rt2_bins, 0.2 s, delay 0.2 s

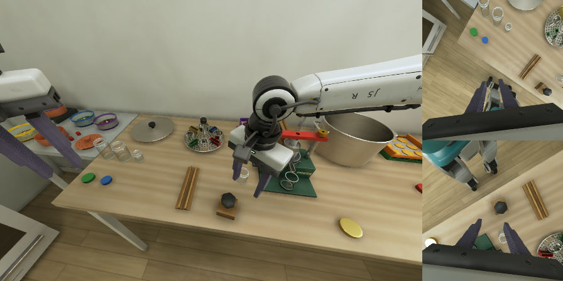R 377 -102 139, 0 0 -100, 73 69 0, 64. L 333 301 277, 0 0 -100, 57 -82 0, 36. Base. Head 0 41. Camera 154 0 501, 75 0 -66, 0 -100 0

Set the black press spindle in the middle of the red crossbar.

0 122 137 120 127 128 137 128 128 128 128 128 128 128 184 128 128 128 128 128
